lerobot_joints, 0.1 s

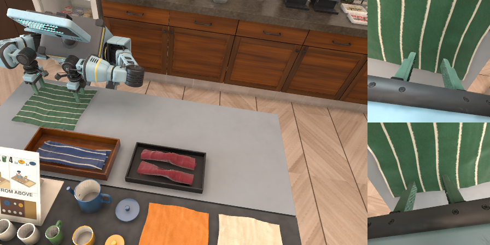R joints 145 35 -82 123 -73 97 0, 424 -113 39, 1 0 -100, 100 0 1, 51. L joints 146 36 -83 122 108 -97 -2, 432 122 40, -1 0 -100, -100 -1 1, 51. Torso joints 160. Base. Camera 1417 747 1010, -68 -3 -73, -13 99 9
{"right_j1.pos": 144.9, "right_j2.pos": 34.6, "right_j3.pos": -82.0, "right_j4.pos": 123.4, "right_j5.pos": -72.8, "right_j6.pos": 96.9, "right_j7.pos": 0.4, "right_grip.pos": 46, "left_j1.pos": 145.9, "left_j2.pos": 36.1, "left_j3.pos": -83.4, "left_j4.pos": 121.9, "left_j5.pos": 108.1, "left_j6.pos": -96.6, "left_j7.pos": -2.1, "left_grip.pos": 46, "t1.pos": 160.0, "forward.pos": 0.0, "left.pos": 0.0, "turn_left.pos": 0.0}

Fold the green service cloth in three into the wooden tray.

{"right_j1.pos": 144.5, "right_j2.pos": 34.5, "right_j3.pos": -82.2, "right_j4.pos": 123.6, "right_j5.pos": -73.3, "right_j6.pos": 96.6, "right_j7.pos": 0.4, "right_grip.pos": 46, "left_j1.pos": 145.4, "left_j2.pos": 36.2, "left_j3.pos": -83.7, "left_j4.pos": 122.2, "left_j5.pos": 107.6, "left_j6.pos": -96.3, "left_j7.pos": -2.1, "left_grip.pos": 46, "t1.pos": 160.0, "forward.pos": 0.0, "left.pos": 0.0, "turn_left.pos": 0.0}
